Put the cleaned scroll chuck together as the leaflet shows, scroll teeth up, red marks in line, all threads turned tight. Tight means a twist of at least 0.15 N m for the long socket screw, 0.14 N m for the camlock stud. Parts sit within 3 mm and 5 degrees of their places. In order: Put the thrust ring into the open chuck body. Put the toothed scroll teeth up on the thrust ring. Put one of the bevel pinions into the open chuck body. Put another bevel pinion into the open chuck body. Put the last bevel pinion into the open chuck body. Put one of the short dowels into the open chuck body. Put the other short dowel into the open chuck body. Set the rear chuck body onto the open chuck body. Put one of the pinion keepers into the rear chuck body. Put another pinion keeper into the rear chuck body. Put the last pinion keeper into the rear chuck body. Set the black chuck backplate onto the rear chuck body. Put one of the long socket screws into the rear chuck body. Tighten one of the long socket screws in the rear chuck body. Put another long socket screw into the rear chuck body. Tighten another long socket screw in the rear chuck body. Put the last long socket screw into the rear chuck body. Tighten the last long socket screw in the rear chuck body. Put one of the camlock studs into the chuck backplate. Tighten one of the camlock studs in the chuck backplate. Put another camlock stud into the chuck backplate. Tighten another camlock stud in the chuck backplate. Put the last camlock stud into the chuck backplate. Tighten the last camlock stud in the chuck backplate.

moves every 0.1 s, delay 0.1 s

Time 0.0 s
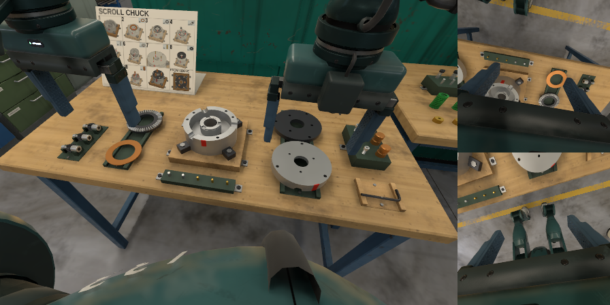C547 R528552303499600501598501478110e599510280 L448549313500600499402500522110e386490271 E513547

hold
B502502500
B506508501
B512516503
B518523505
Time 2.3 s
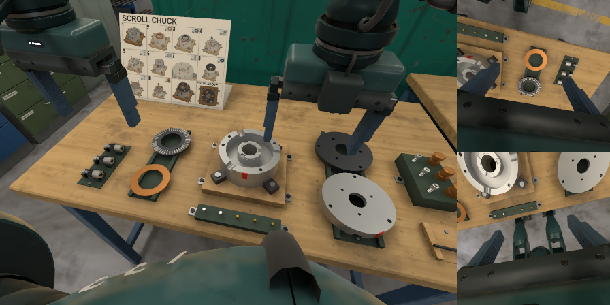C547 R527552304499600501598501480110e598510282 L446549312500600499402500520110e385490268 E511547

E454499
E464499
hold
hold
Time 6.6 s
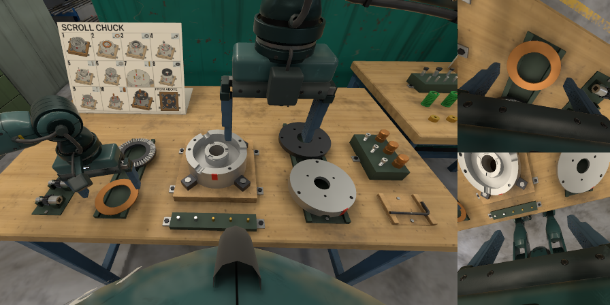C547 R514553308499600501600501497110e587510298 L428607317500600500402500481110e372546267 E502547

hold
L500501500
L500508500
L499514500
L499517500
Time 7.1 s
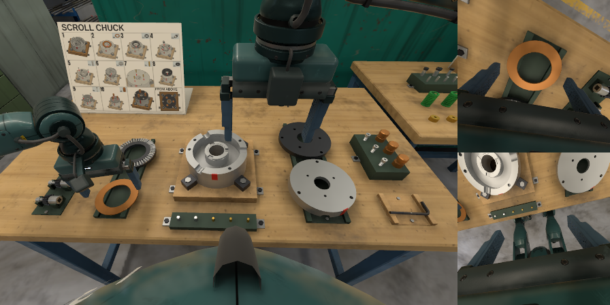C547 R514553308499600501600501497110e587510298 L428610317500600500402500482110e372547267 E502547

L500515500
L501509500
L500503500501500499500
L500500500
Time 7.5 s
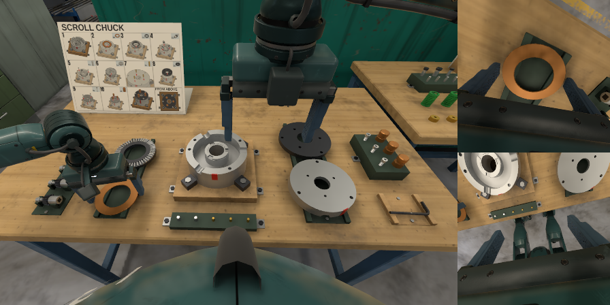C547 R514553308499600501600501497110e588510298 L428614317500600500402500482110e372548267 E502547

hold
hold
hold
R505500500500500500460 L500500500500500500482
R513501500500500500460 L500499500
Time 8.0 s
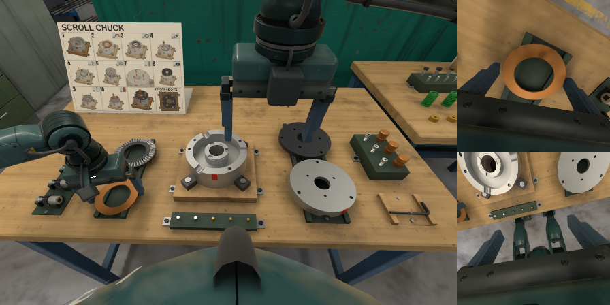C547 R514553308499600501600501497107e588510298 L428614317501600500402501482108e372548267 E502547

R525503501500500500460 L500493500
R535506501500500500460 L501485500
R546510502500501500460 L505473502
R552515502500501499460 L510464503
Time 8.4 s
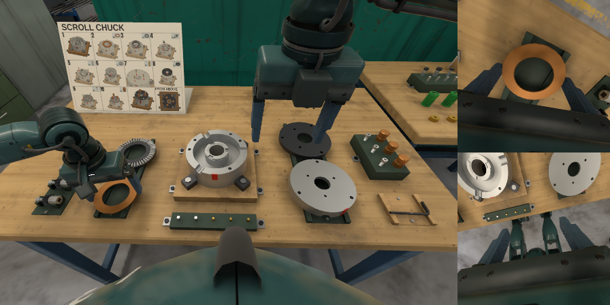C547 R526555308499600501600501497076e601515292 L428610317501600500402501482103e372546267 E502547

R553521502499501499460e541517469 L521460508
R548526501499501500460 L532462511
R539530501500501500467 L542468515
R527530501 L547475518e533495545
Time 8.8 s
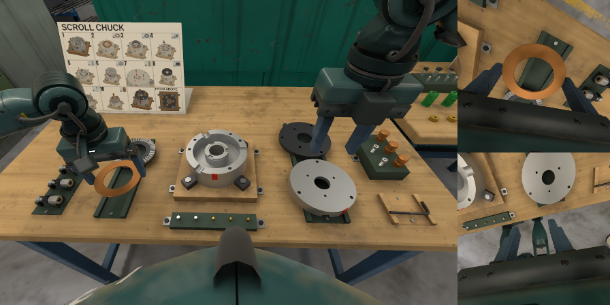C547 R547564309499600500600501495040e617523279 L438594321501600501402501482103e379544280 E502547

R514524501500500499500 L549484519e536495543
R505516500 L550489518500500500500e540497540
R501508500 L552493518e543498537
L552496519
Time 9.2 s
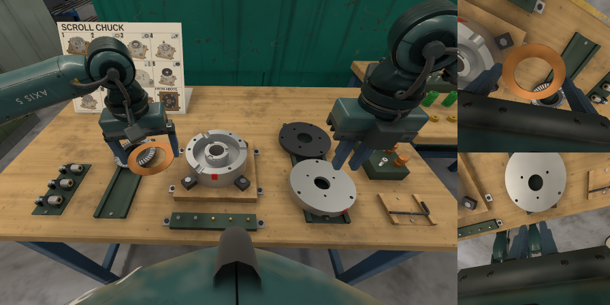C547 R552573309500600500600500495020e619527276 L462587329500600500402500482103e396543297 E502547

L552500520
L551503519
L546506517
L538507514
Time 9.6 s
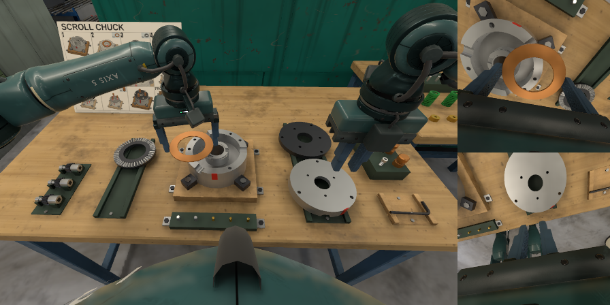C547 R552573309500600500600500495020e619527276 L484588337500600500402500482103e416543308 E502547

L525509510
L513509505
L504509502
L501507501
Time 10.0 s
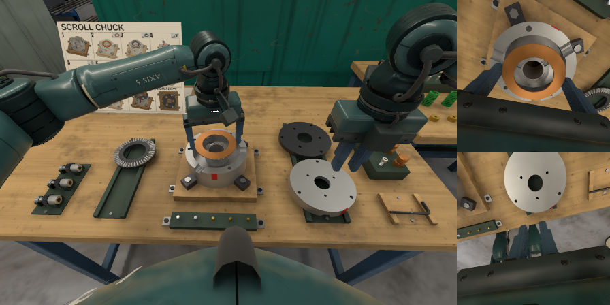C547 R552573309500600500600500495020e619527276 L491591340500600500402500482103e423544310 E502547

L500505500
hold
L499500500
hold
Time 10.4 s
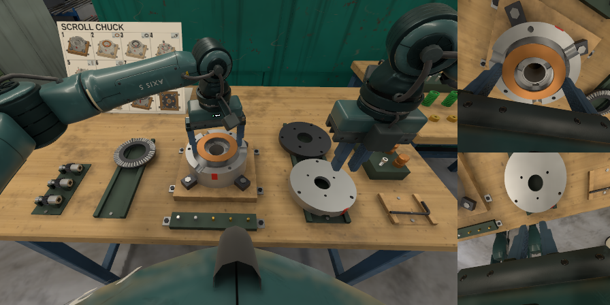C547 R552573309500600500600500495020e619527276 L491593340500600500402500482103e423545310 E502547

hold
L499501501
L498503501
L499505501
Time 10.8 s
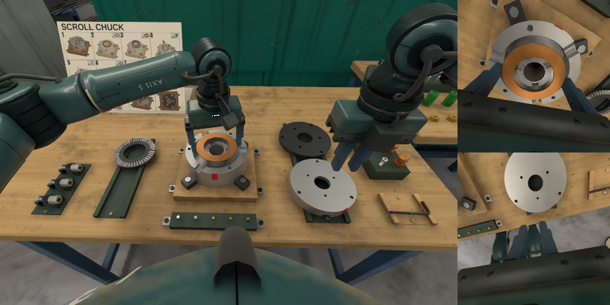C547 R552573309500600500600500495020e619527276 L490594341500600500402500482103e422545310 E502547

L500505500
L500503500
hold
hold
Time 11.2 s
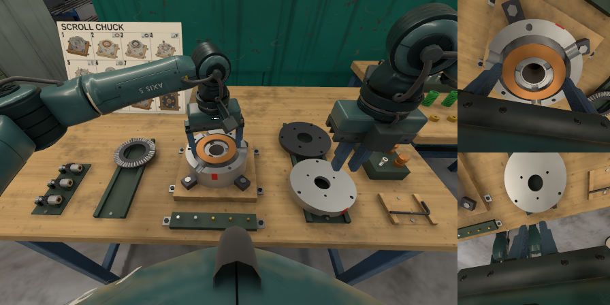C547 R552573309500600500600500495020e619527276 L490595341500600500402500482103e422546309 E502547

hold
L500500500500500500510
hold
hold
hold
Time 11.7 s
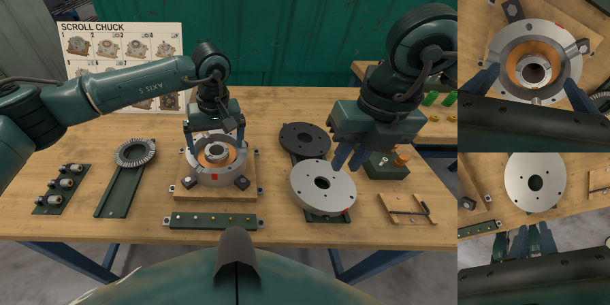C547 R552573309500600500600500495020e619527276 L490595341500600500402500482110e422546310 E502547

hold
hold
hold
L498494500500500500460
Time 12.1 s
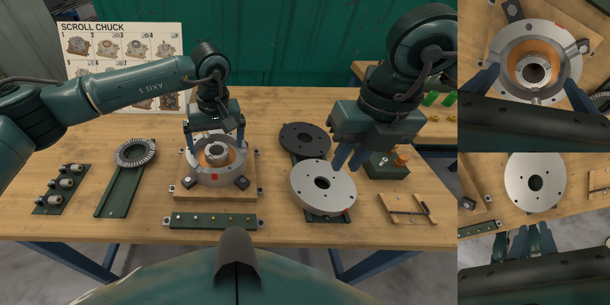C547 R552573309500600500600500495020e619527276 L490595341500600500402500482110e422546310 E502547

L493488501500499500460
L478484504500496500460
L461485508500492500460
L446489511500490500460
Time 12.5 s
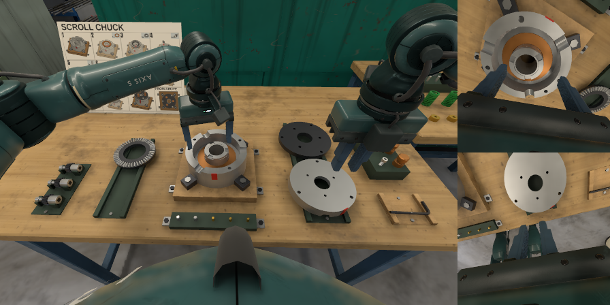C547 R552573309500600500600500495020e619527276 L479589343500600501403500474074e415543308 E502547

L438495513500489500460
L434500513499488500465
L434504513499488500500
L436510513500488500500
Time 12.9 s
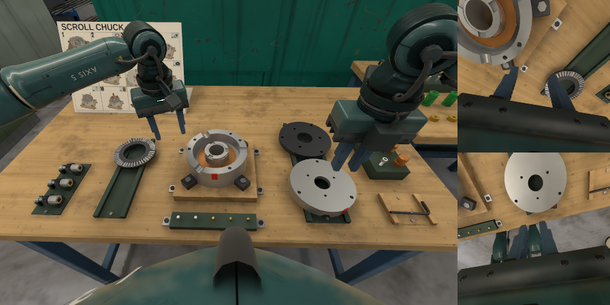C547 R552573309500600500600500495020e619527276 L454589348500600500408500460043e398542299 E502547

L439516513500489500500
L446523511500490500500
L456527509500492500500
L474526505500495501500
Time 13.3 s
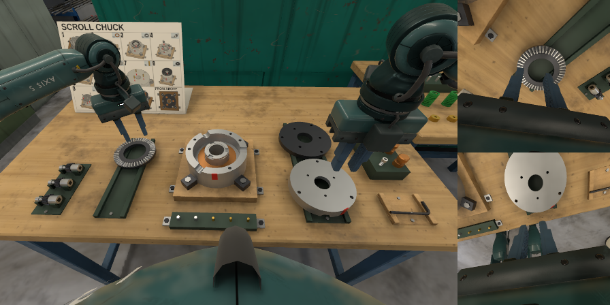C547 R552573309500600500600500495020e619527276 L430599353501600500416501446035e388545291 E502547

L489521503
L498515501
L500511500
hold
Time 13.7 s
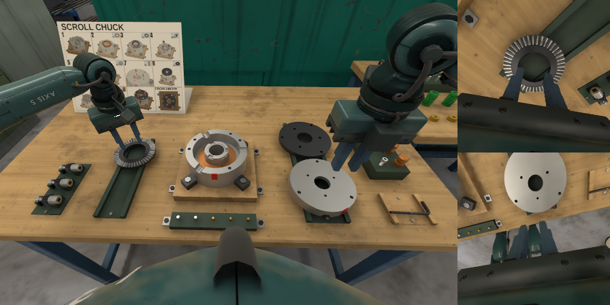C547 R552573309500600500600500495020e619527276 L428605353500600500416500445035e388548290 E502547

hold
hold
hold
L500508501
L500515501500500499500
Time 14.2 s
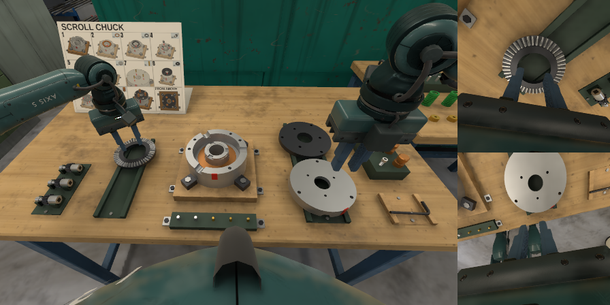C547 R552573309500600500600500495020e619527276 L428606353500600500416500445035e388548290 E502547

L499518500
L499514500
L500508500
L501503500
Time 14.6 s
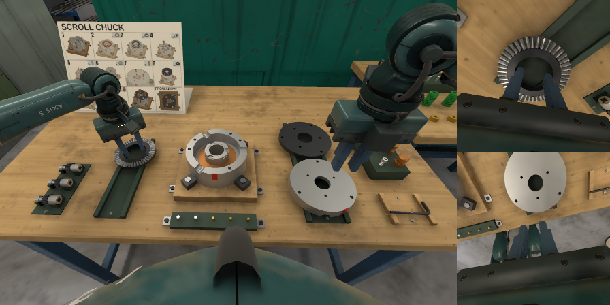C547 R552573309500600500600500495020e619527276 L428612353501600500416501445035e388551290 E502547

hold
L500500500
L500500500500500500535
L500499500
hold
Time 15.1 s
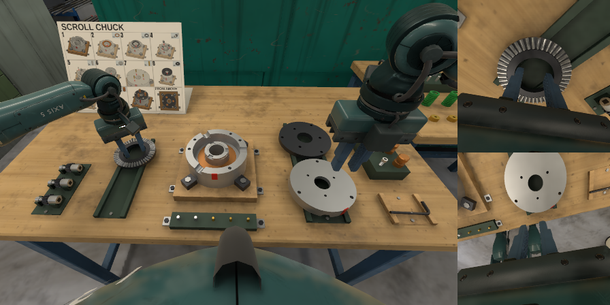C547 R552573309500600500600500495020e619527276 L428613353500600500416500445044e388551290 E502547

L500498500
hold
hold
L500496500
L500490500
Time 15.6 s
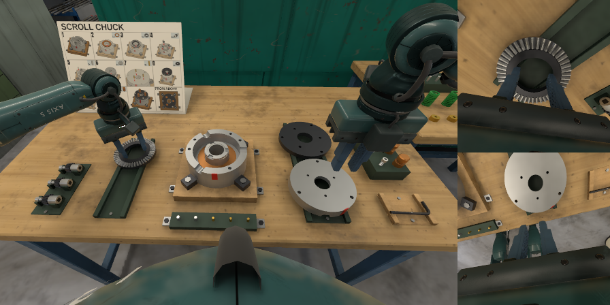C547 R552573309500600500600500495020e619526276 L428613353500600500416500445046e388551289 E502547

L501482500
L507468499
L515458497
L529455494
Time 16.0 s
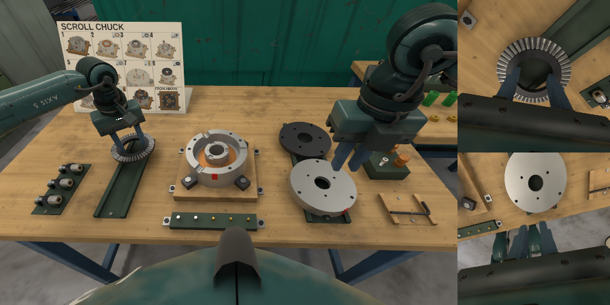C547 R552573309500600500600500495020e619526276 L431601352501600500416500445046e389547290 E502547

L541460491
L549469490
L554476489
L556483488
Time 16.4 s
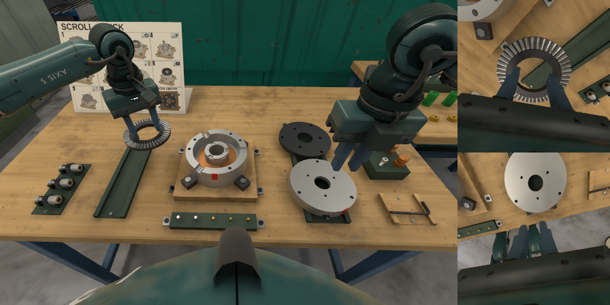C547 R552573309500600500600500495020e619526276 L451588348500600500416500445046e396543297 E502547

L558488488
L558493488500500500500
L557497488
L554501489
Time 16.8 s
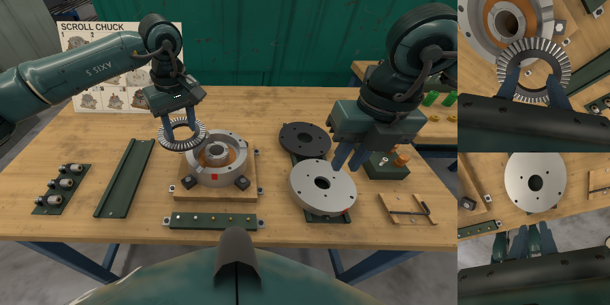C547 R552573309500600500600500495020e619526276 L478586343500600500416500445046e411542306 E502547

L549504490
L533508493
L518510496
L506509499
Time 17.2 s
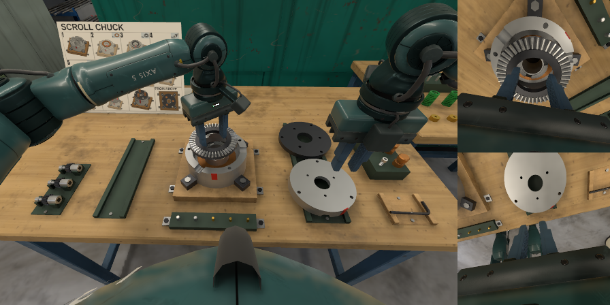C547 R552573309500600500600500495020e619526276 L490589341500600500416500445046e422544310 E502547

L502507500
hold
hold
hold
